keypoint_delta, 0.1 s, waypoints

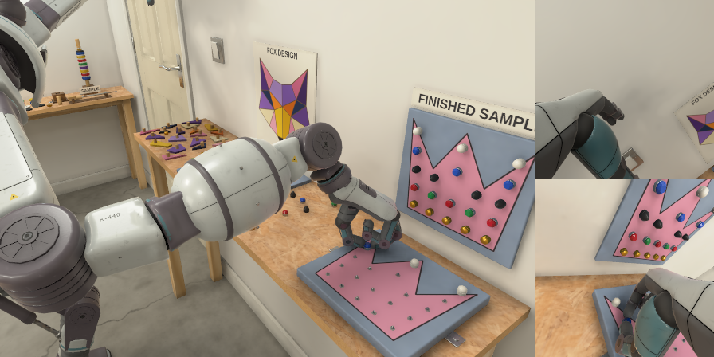R 187 483 620, 0 100 -1, 98 0 -22, 0, tips 24 44 133, 27 73 135, 9 56 79. L -285 0 1247, 30 93 19, -83 36 -42, 119, tips 22 14 152, 30 -130 154, 6 -130 154. Base. Camera 1346, -1 46 89, 100 3 0

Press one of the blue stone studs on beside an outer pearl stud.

R500501500504499499496499501t500501499i500500499m500500499 L501500500499500500499502500 B500500500
